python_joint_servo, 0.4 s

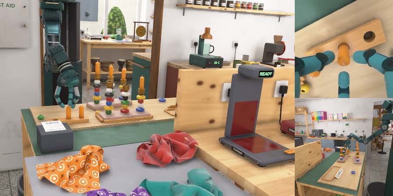R joints -22 42 76 26 -87 143, 576 251 103, 0 0 -100, -43 -90 0, 33, tips 0 -25 153, 22 12 152, -21 12 153. Torso joints 695. Base. Camera 1950 678 525, -97 -5 -26, -7 100 6
arm.servo_j([-0.382, 0.737, 1.328, 0.453, -1.520, 2.504])
arm.gripper.move(0.033)
arm.move_thumb(0.000, -0.025, 0.153)
arm.move_index(0.022, 0.012, 0.152)
arm.move_middle(-0.021, 0.012, 0.153)
torso.move(0.695)
base.move(0.000, 0.000, 0.000)

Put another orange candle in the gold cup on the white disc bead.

arm.servo_j([-0.382, 0.709, 1.279, 0.456, -1.449, 2.469])
arm.gripper.move(0.023)
arm.move_thumb(0.000, -0.018, 0.153)
arm.move_index(0.018, 0.010, 0.152)
arm.move_middle(-0.017, 0.009, 0.153)
